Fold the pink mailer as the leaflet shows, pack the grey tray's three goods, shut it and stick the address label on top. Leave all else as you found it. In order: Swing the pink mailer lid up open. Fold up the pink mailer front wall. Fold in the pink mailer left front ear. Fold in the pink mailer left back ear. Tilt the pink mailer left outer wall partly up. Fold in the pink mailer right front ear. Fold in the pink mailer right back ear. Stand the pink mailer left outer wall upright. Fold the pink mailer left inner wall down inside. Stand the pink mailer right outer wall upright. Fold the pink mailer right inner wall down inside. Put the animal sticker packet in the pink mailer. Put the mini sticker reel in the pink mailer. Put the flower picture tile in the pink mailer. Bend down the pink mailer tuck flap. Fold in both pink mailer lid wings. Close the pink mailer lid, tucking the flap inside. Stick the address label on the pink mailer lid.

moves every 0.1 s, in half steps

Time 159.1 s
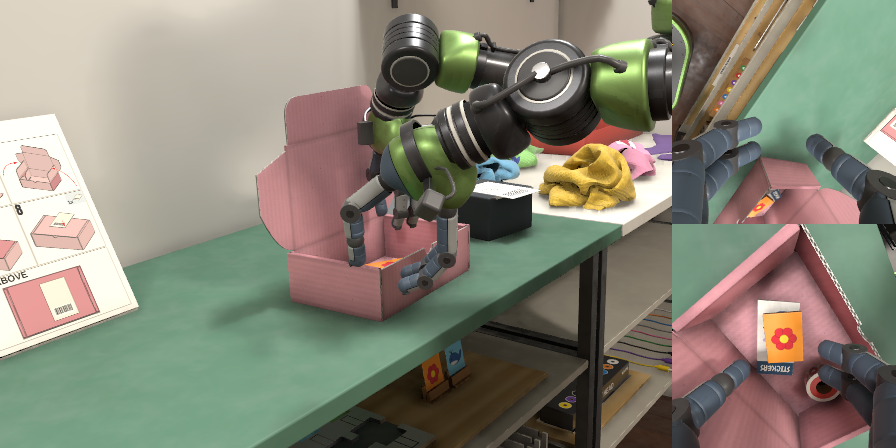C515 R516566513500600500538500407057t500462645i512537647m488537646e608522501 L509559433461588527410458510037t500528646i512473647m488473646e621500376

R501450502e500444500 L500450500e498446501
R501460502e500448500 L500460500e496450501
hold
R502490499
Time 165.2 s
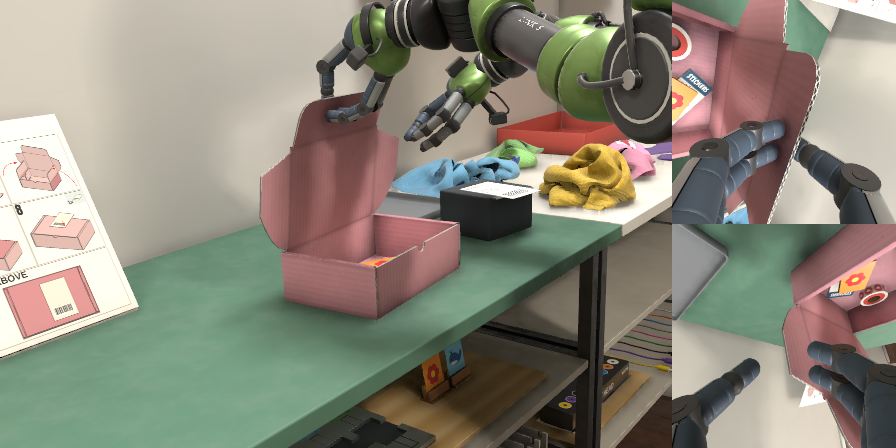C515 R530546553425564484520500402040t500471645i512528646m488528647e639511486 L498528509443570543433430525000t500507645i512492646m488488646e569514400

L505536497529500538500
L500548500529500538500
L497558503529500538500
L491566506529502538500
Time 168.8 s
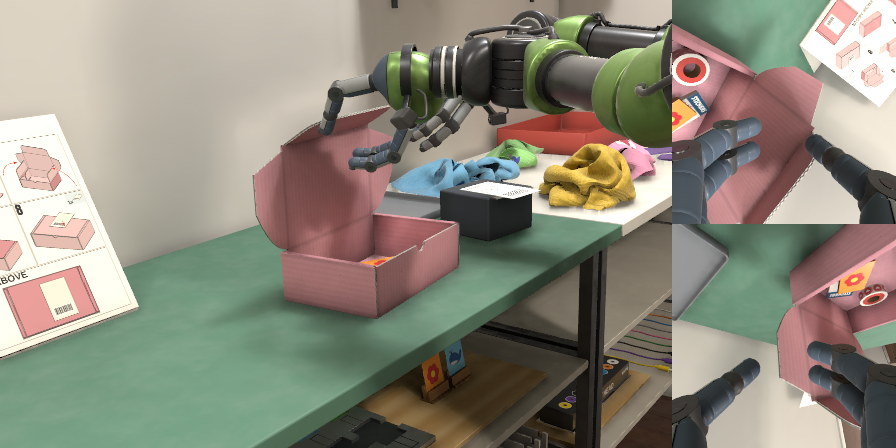C515 R530546553425564484520500402040t500471645i512528646m488528647e639511486 L499537486433563540429431490036t500527645i512473646m488473646e574511382

L444516461503500418500
L444520467510508421500t500503501
L441522474517516425500m500499500
L433522483529520430500
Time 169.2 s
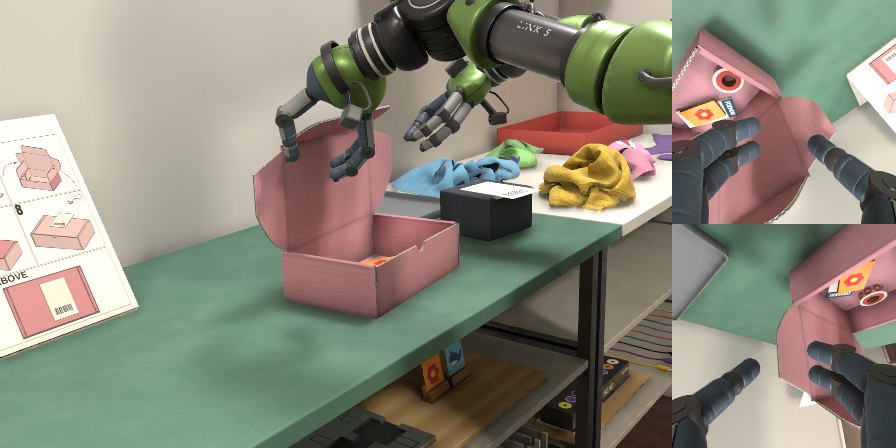C515 R530546553425564484520500402040t500471645i512528646m488528647e639511486 L491541480468584543405469490040t500529645i512472646m488472647e579512391

L422526488542522439500
L409526493557520458500
L403526495566512476500
L424518494554502492500
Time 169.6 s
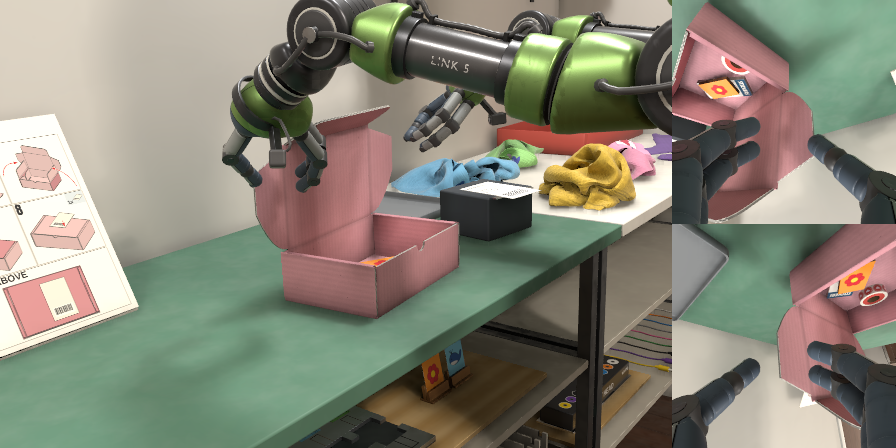C515 R530546553425564484520500402040t500471645i512528646m488528647e639511486 L478545479497575567400499497040t500529645i512472646m488472647e573514403

L455508493
hold
hold
hold
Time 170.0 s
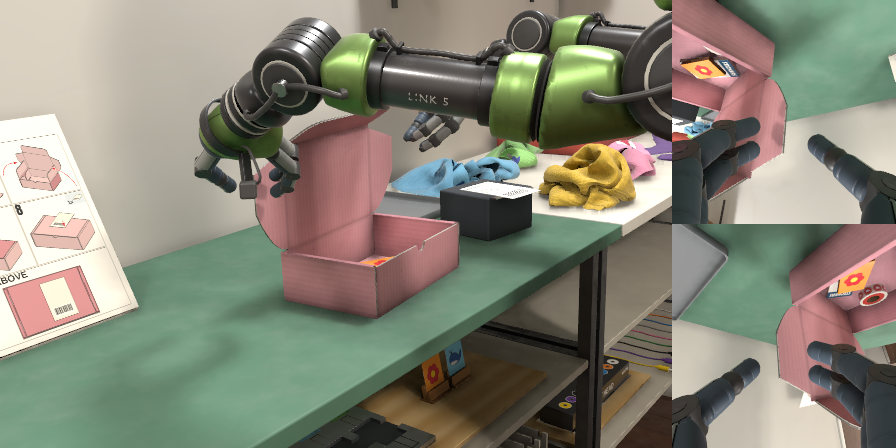C515 R530546553425564484520500402040t500471645i512528646m488528647e639511486 L472546479497564576400500496040t500529645i512472646m488472647e571514404

hold
R484500510500494500500 L510502522500498500500
R467500517500490500500 L519504540500496500500
R454500514500490500500 L526504559502494499500
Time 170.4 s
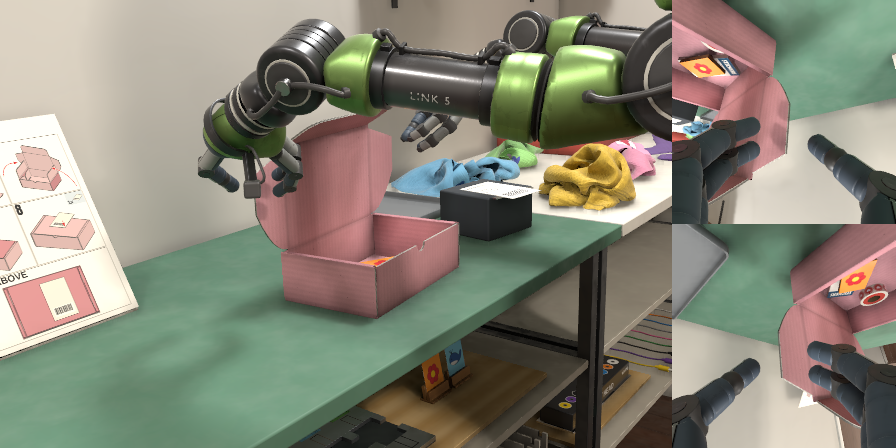C515 R528546554425564483523500403040t500471645i512528646m488528647e637512488 L473546481496565576400500495040t500529645i512472646m488472647e571514404

R452500498 L529504561502494499500
R450502468 L523502546
R453504446
R468504449
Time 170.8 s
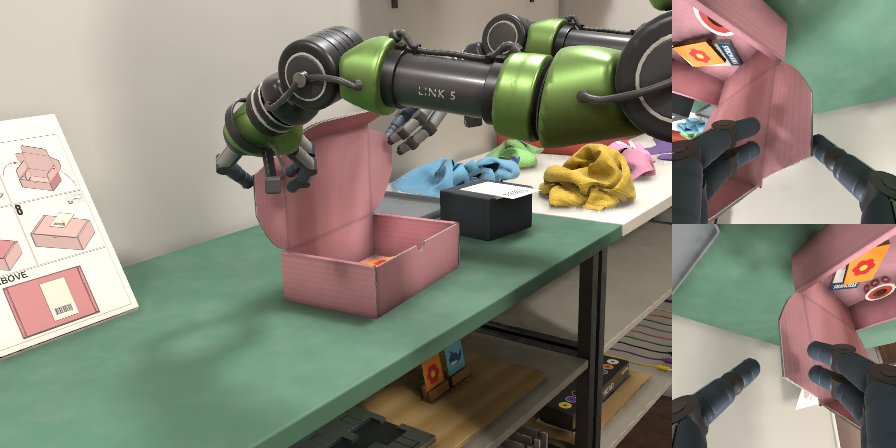C515 R520547552426564480525500403040t500471645i512528646m488528647e634513492 L476547490494564577400500492040t500529645i512472646m488472647e571514403

R483500467
R494500485
Rt500504500i500496500m500496500 Lt500496500i500504500m500505500
Rt500505500i500495500m500495500 Lt500495500
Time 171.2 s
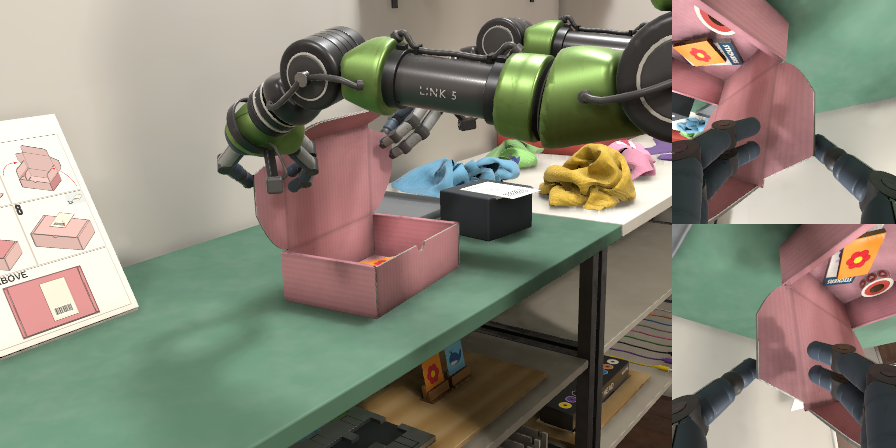C515 R517547548426564481525500403039t500472645i512527646m488528647e635513493 L476547490494564577400500492038t500528645i512472646m488473647e571514403

Rm500495500 L502500499i500504500m500505500
R503498497t500505500i500495500m500495500 Lt500495500i500504500m500505500
Rt500505500i500495500m500495500 Lt500495500i500504500m500505500
Rm500495500 Li500504500m500505500
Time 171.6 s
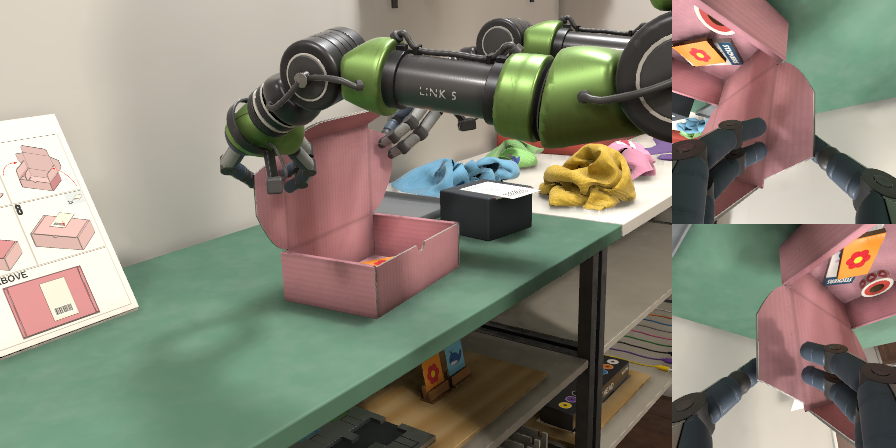C515 R517547548426564481525500403026t500478645i512521646m488521647e635513493 L476547490494564577400500492026t500522645i512477646m488480647e571514403

Rt500505500i500495500m500495500 Lt500495500i500504500m500506500
Rt500505500i500495500m500495500 Lt500495500i500504500m500505500
Rm500495500 Lt500498500i500504500m500506500
Rt500505500i500495500m500495500 Lt500501500i500504500m500506500
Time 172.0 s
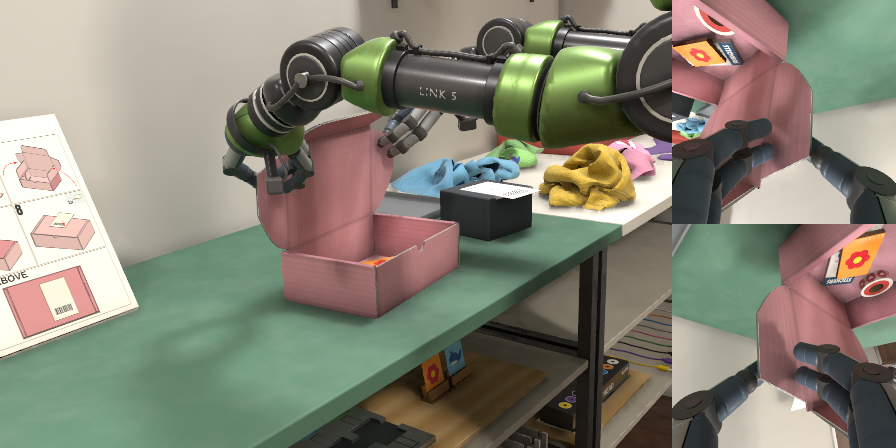C515 R517547547426564481525500403015t500483645i512516646m488516647e635513493 L476547490494564577400500492017t500518646i512482646m488486647e571514403

Rt500505500i500495500m500495500 Lt500502500i500504500m500506500
Rt500499500i500495500m500495500 Li500504500m500501499
Rt500498500i500495500m500499500 Li500504500
Ri500495500m500500499 Li500504500
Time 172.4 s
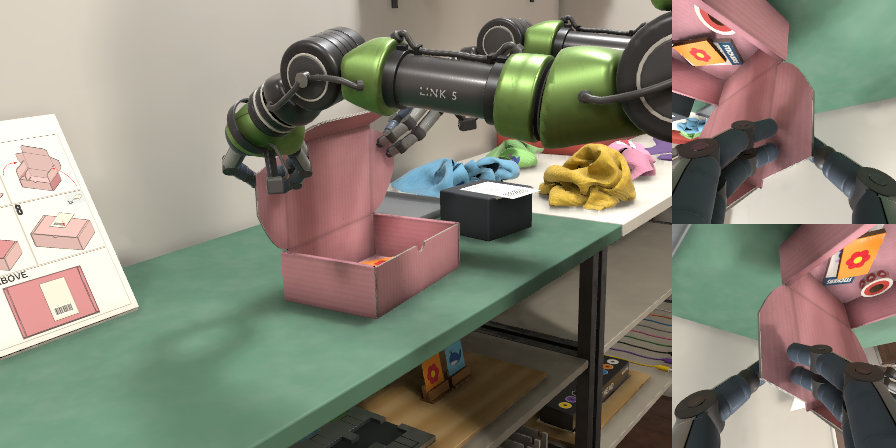C515 R518547547426564481525500403010t500484646i512511647m488513647e635513493 L476547490494564577400500492015t500520646i512486646m488488646e571514403

Ri500495500 Li500504500m500499500
Ri500495500 Li500504500
Rt500509497i500495498m500493498 Li500504500
Rt500518492i500489494m500486495 Li500504500
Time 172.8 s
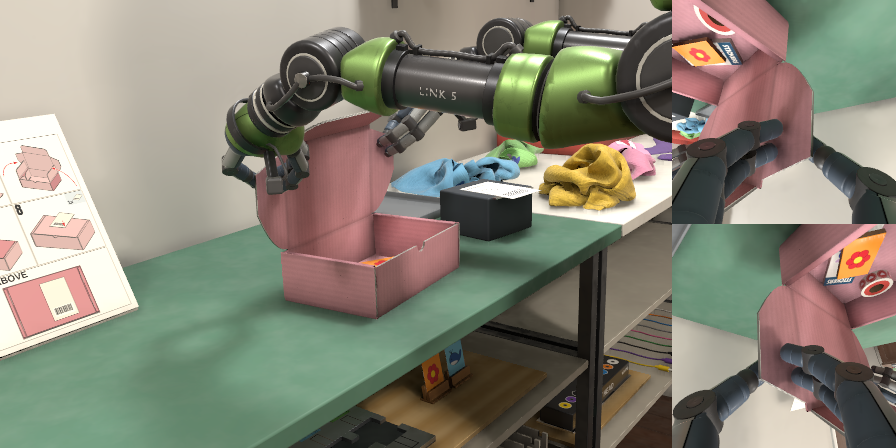C515 R517547547426564481525500403007t500485645i512505646m488512646e635513493 L476547490494564577400500492013t500520646i512491646m488488646e571514403

Rt500524488i500485491m500480492 Li500505500
Rt500519490m500480491 Lt500495498i500502499m500503499
Lt500486495i500508496m500510496
Rt500518491i500486493 Lt500478490i500513492m500516493
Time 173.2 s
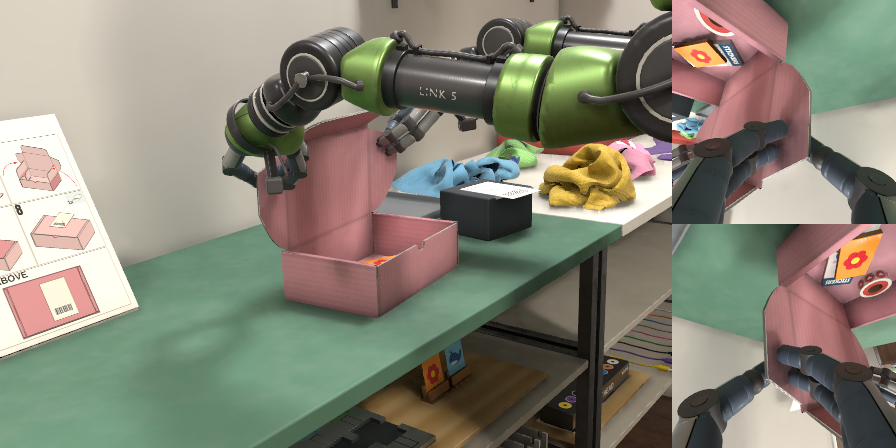C515 R517547547426564480525500403000t500490643i512503644m488509646e635513493 L476547490494564577400500492006t500516644i512496645m488489646e571514403

Lt500482492
Li500510495m500517492
Lt500485493i500511494m500517492
L501498498t500484492i500513494m500518491
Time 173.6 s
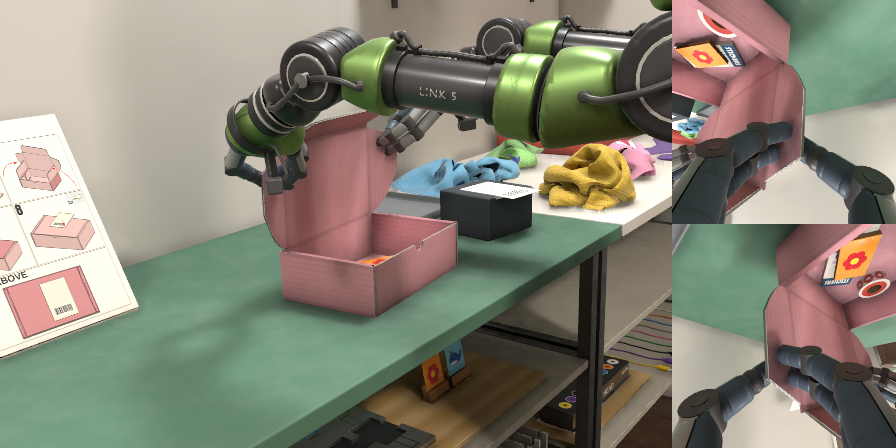C515 R517547547426564480525500403000t500490643i512503644m488509646e635513493 L476547490495564577400500493000t500512643i512498644m488491645e571514403

L503498497
R504500499
L503498497
R505500497 L503498497500498500500
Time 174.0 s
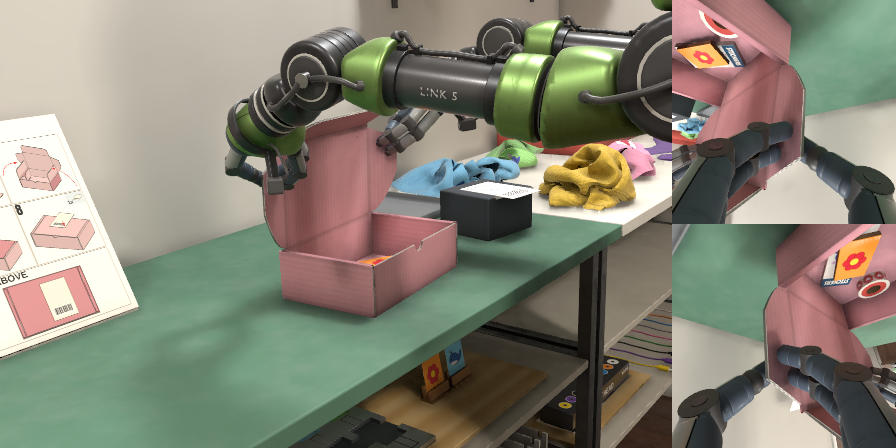C515 R518547547426564480525500403000t500490643i512502644m488509646e635513493 L477547490495564577400500493000t500512643i512499644m488491645e571514403

R507500494500504500500 L507498496500496500500
R513502480501516502500 L521502494502482501500
R520504466500532506500 L538504494504468501500
R519504454498542509500 L549504497509456502500
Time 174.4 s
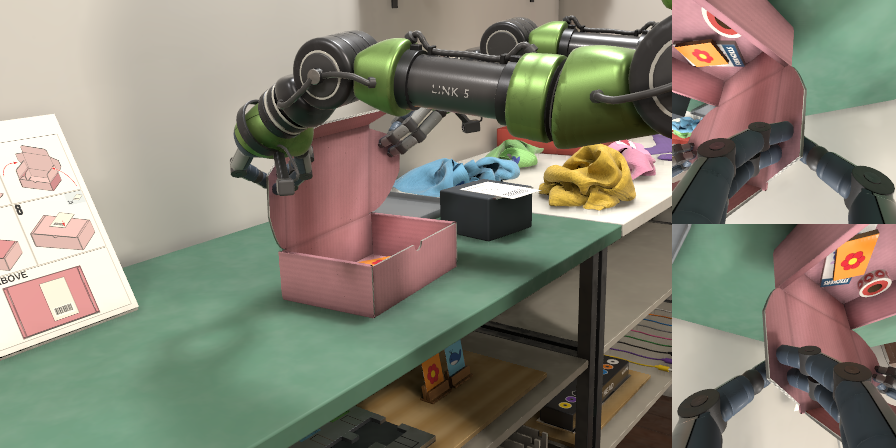C515 R519548545425564485519500402000t500490643i512502644m488508645e639512491 L479548489489564576401500486000t500512643i512500644m488492645e574514401

R513504449499548511500 L553502504511452503500
R501502450501550512500 L549502514512450505500m500514493
R494502454502552514500i500485491m500487493 L543500522512450505500i500513493m500512495
R487500458504550515500 L536500528512450507500
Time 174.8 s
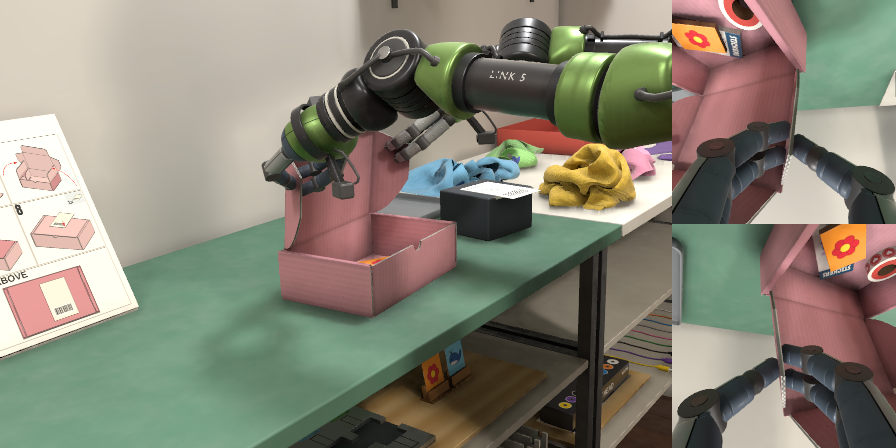C515 R521549538420560506492499400000t500490643i512504645m488504644e647511495 L486549490468560573408501460000t500512642i512498645m488497643e579512393

R483500459504550515500t500517492i500482490m500490495 L532500529513450509500t500484493i500516491m500508496
R479500460507548517500 L529498532514450513500
R478500463507546517500 L527498532514452513500i500518489
R482498472506534513500i500480489m500492496 L519496526511466510500
